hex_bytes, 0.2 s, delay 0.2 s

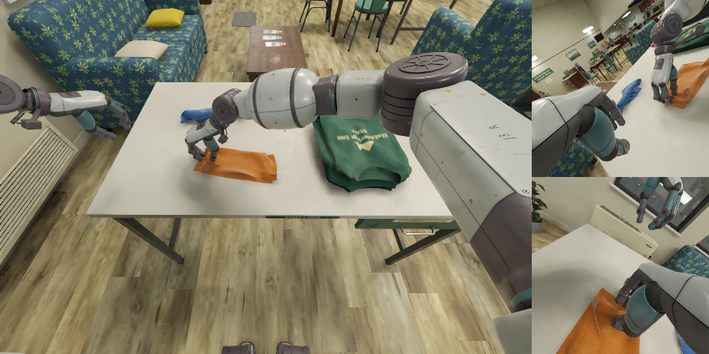R -224 601 515, -2 100 0, -99 -2 16, 25, tips 22 34 153, 30 80 155, 6 79 155. L -468 459 504, 11 98 14, -56 18 -81, 30, tips 21 -33 153, 30 -83 155, 6 -83 155. Base. Head 0 55. Camera 1424, 0 82 57, 100 0 0

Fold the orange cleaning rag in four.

8018297FE800800800B9A800800800800800800800800800800800800800800800BF0800800800800800800800800800800800800800800
